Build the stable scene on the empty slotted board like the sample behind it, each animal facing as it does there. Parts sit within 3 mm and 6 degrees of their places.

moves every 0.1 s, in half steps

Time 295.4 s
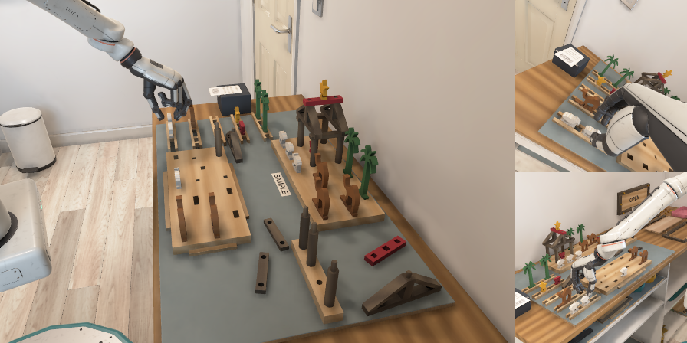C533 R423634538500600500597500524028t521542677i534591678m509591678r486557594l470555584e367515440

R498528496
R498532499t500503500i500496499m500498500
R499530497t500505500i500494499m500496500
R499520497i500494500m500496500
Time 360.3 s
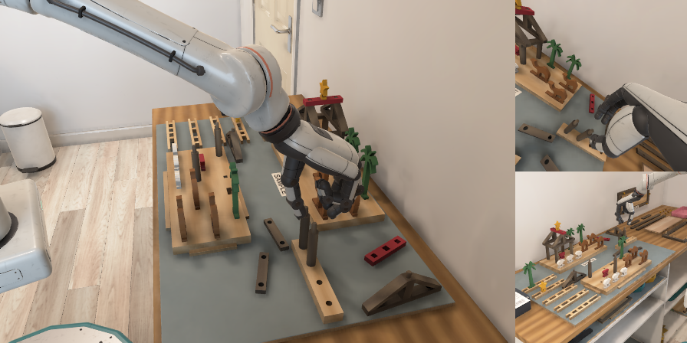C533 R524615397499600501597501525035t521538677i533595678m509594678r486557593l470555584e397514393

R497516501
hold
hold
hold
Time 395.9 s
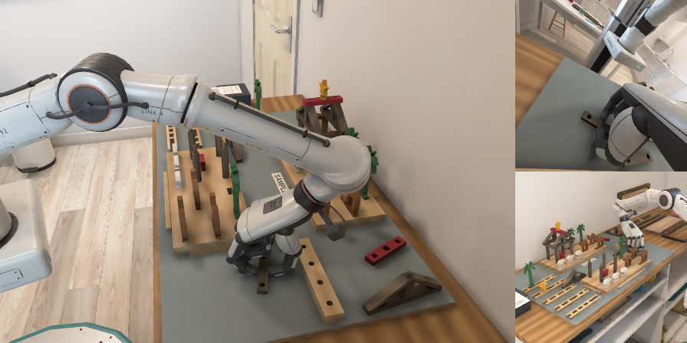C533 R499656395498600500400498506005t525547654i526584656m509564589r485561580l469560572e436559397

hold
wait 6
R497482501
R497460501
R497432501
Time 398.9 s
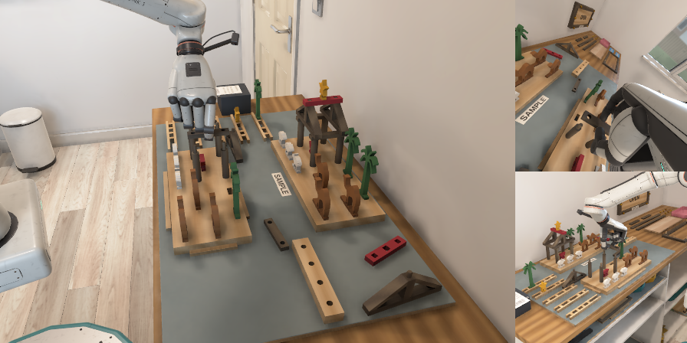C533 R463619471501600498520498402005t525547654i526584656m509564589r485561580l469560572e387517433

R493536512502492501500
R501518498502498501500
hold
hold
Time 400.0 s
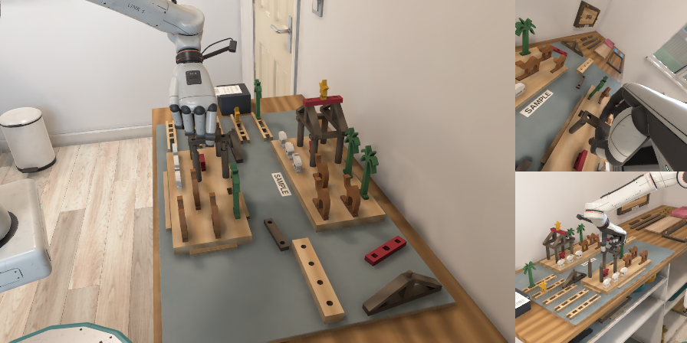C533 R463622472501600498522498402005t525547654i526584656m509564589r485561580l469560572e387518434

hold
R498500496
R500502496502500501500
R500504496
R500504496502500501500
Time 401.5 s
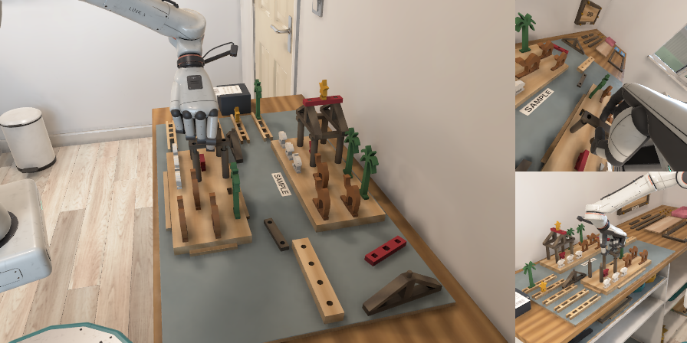C533 R463625471500600499522499402005t525547654i526584656m509564589r485561580l469560572e388518434

R498504499
R498506499499500502500
R498508499
R500508500
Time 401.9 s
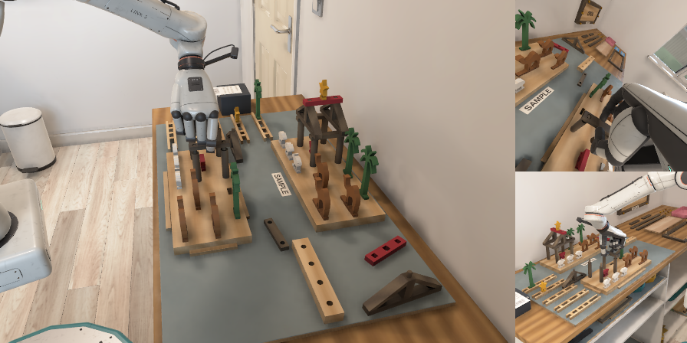C533 R463627472499600499522499402005t525547654i526584656m509564589r485561580l469560572e388519435

R499508497
R499508497
R499508497
R499506497
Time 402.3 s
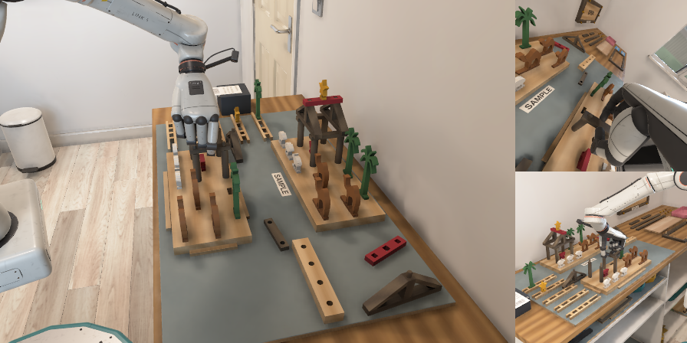C533 R463629472499600499522499402005t525547654i526584656m509564589r485561580l469560572e389519435

hold
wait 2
Rt500503499i500497499
R498498499t500500501i500499500
Rt500499500i500501500
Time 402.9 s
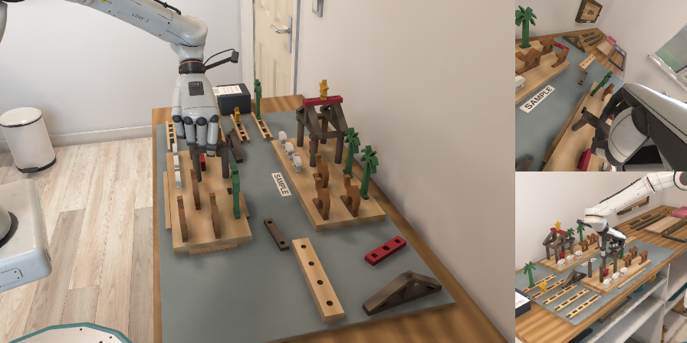C533 R463629472499600499522499402006t524547655i525584656m509564589r485561580l469560572e389519435

Rt500498500i500502500
Rt500498499i500503499
Rt500497500i500503500
Rt500495500i499507500m500499506r500497504l501498504
Rm500498510r500498504l500498504
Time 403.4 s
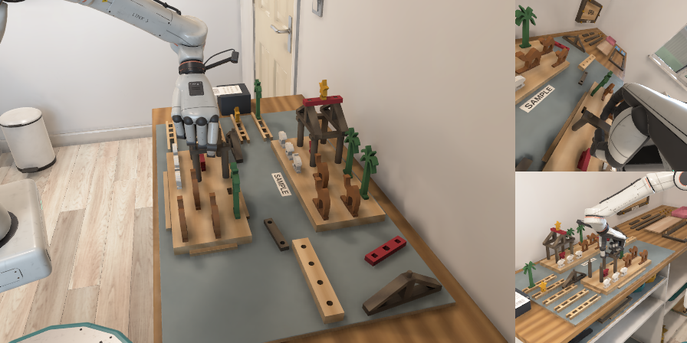C533 R463629472499600499522499402012t524543654i525589656m509563590r485561580l469559573e389519435

Ri499504500m500499512r500497509l501497508
R499498497m500500509r500500506l501499504
Rm500500506r500499504
Rm500500503r500500503l501500502
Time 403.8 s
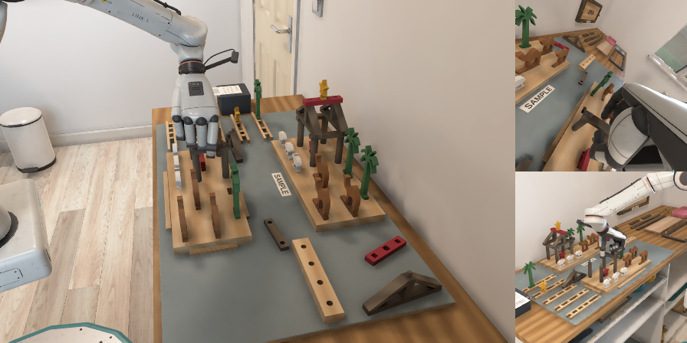C533 R463629472499600499522499402016t524540654i524593656m509562603r486558588l469557579e389519435

Rm500500502r500500503
Rr500500503l500500502
R499494497r500500503l500500502
R499488497l500500502
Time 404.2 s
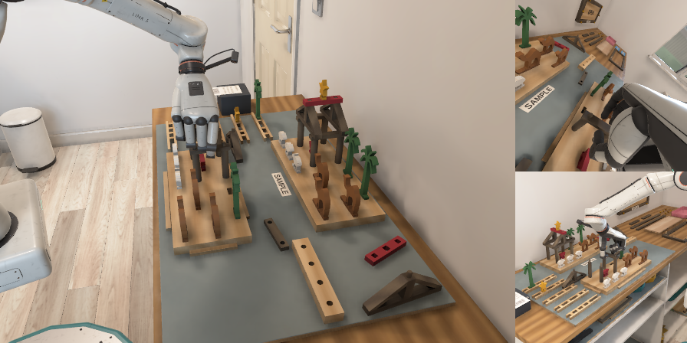C533 R463629472499600499522499402016t524540654i524593656m509562605r486558592l469556582e389519435

R499480497r500499502l501500502
R499472497l501499502
R498470499
R498470499
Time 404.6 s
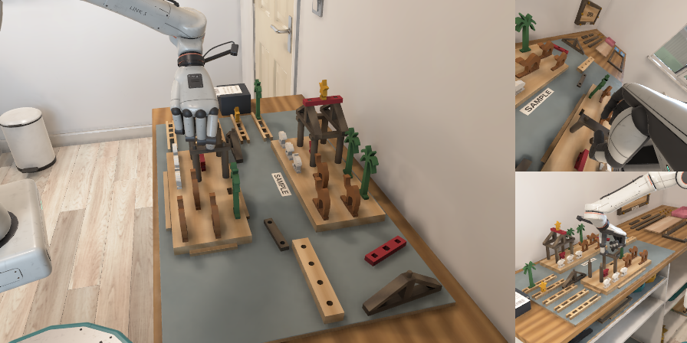C533 R463624472499600499522499402016t524540654i524593656m509562605r486557594l470556584e388518434

R500468496
R499464490500502500500
R492462473500510500500
R484460447500518500500
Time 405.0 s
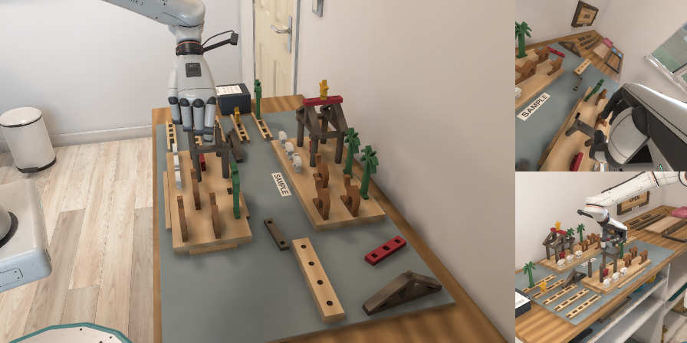C533 R463616469499600499519499402016t524540654i524593656m509562605r486557594l470555584e386516431

R478468421500526500500
R473482402499534502500
R475498394497538501500
R480506390497542501500
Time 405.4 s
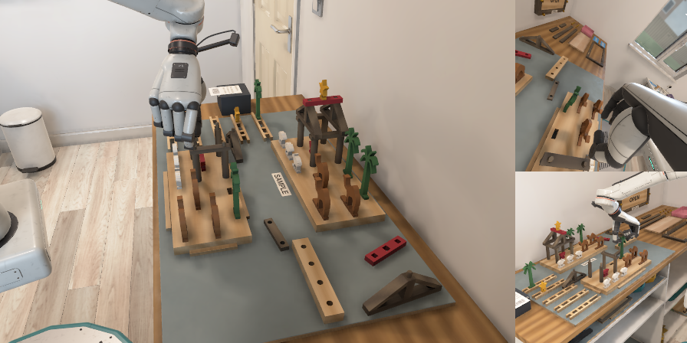C533 R458612450499600500495500400016t524540654i524593656m509562605r486557594l470555584e382511421

R491508389497548501500
R506508388499554502500
R529510399499556502500
R557510415497558501500
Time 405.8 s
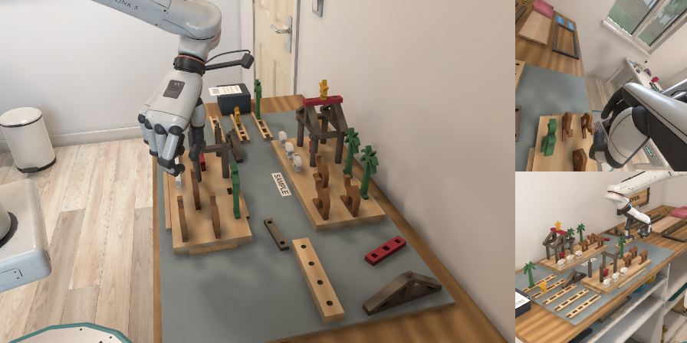C533 R460614427499600501458500409016t524540654i524593656m509562605r486557594l470555584e385510414

R581512438496558502500
R598514461497554501500
R602520477497548501500
R600526490498540499500
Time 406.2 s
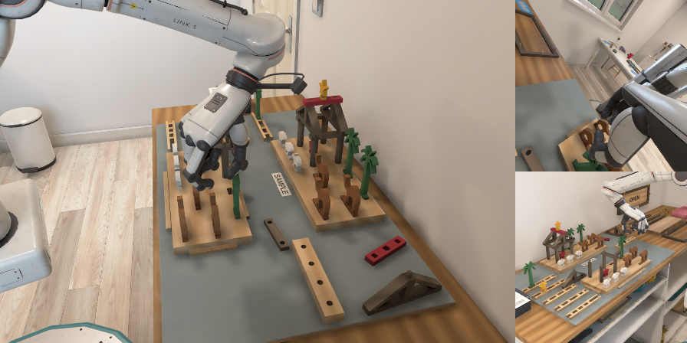C533 R479617418497600499425497434016t524540654i524593656m509562605r486557594l470555584e408524414

R592534499499534497500
R580542504499528497500
R573552505499524497500
R566568505500520496500
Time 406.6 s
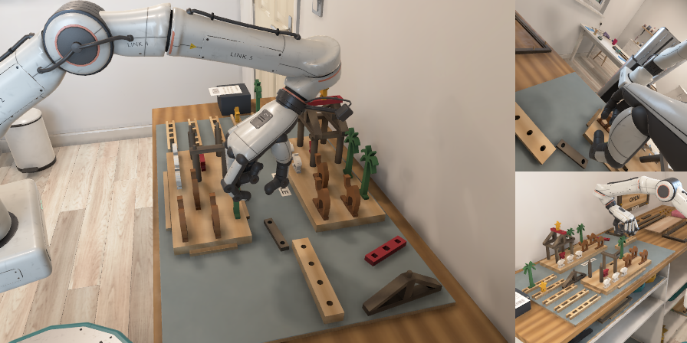C533 R498626419496600499412496454016t524540654i524593656m509562605r486557594l470555584e428546415

R554582505502516497500
R539584504502512497500
R524584502
R512566502
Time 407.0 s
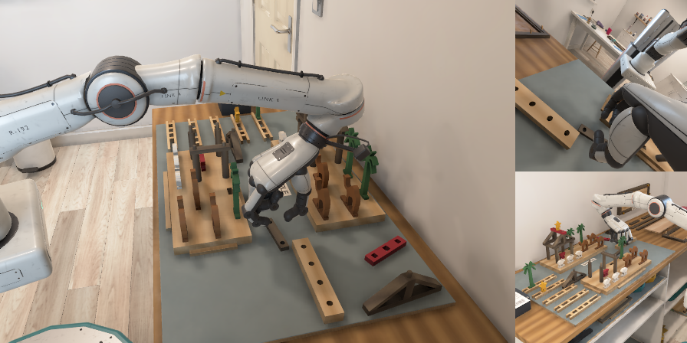C533 R506644419497600499407497463016t524540654i524593656m509562605r486557594l470555584e437567415

R507546504499500497500
R502520504
R499508502
hold
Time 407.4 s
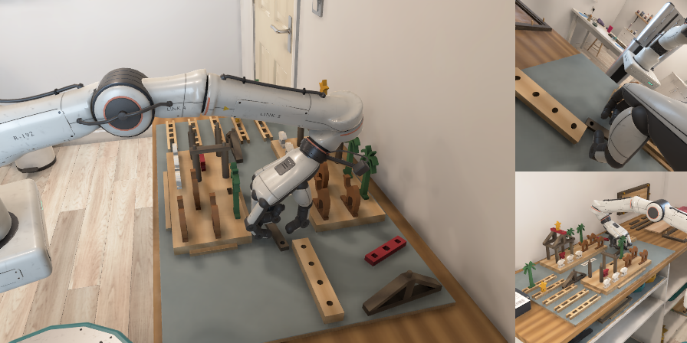C533 R507651420497600499407497463016t524540654i524593656m509562605r486557594l470555584e438571415

hold
hold
hold
R496498502
hold
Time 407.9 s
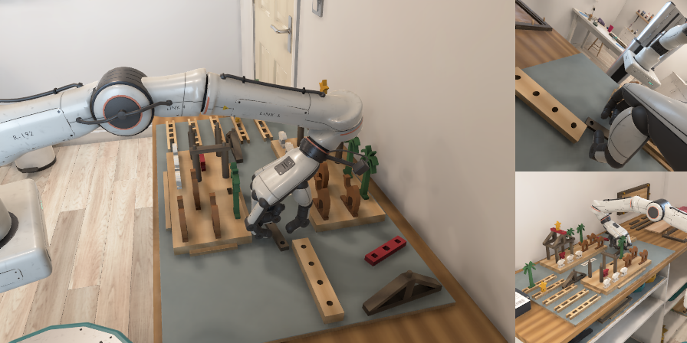C533 R507651420498600499407497463016t524540654i524593656m509562605r486557594l470555584e438571415

R496498502
hold
hold
hold
R498502499
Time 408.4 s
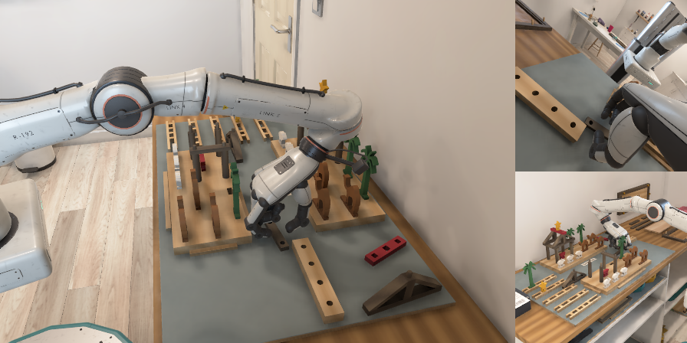C533 R507651420498600499407498463016t524540654i524593656m509562605r486557594l470555584e438571416

R498506499
R498508499503500499500
R498508499
R498508499
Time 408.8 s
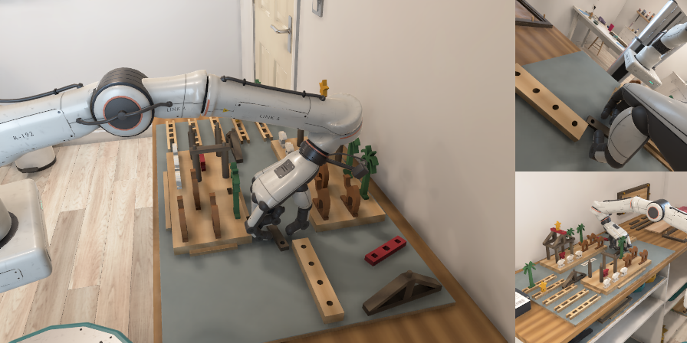C533 R507653420498600500407498463016t524540654i524593656m509562605r486557594l470555584e438571415

R498510499
R498510499
R497508501
R497506501
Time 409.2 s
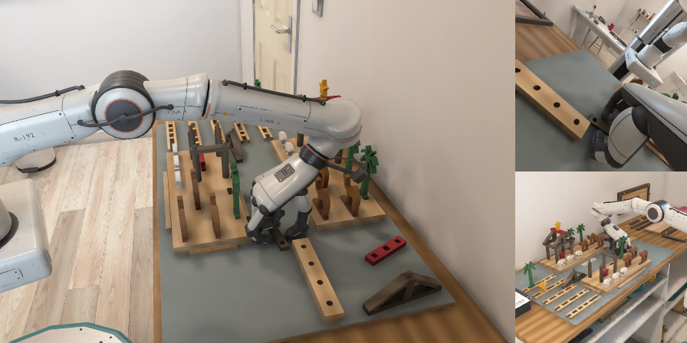C533 R507655420498600500407498463016t524540654i524593656m509562605r486557594l470555584e438572415

R498504499
R498502499
R498498499
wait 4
Ri500499501
hold
hold
Rt500501500i500498500
Rt500505501i500494500
